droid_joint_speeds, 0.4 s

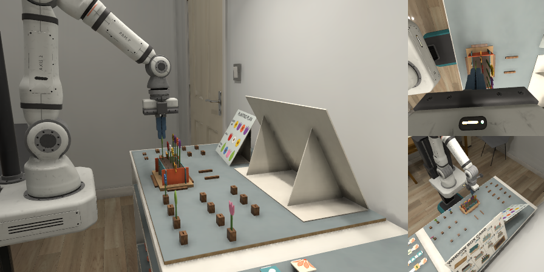R joints -3 -2 131 0 50 -83, 396 17 153, 1 0 -100, 100 -8 1, 1. Torso joints 451. Camera 161 -956 359, 36 91 -21, 93 -37 -1

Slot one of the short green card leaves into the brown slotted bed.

[0.00, 0.04, 0.04, 0.00, -0.08, 0.00, 1.00, 0.000]
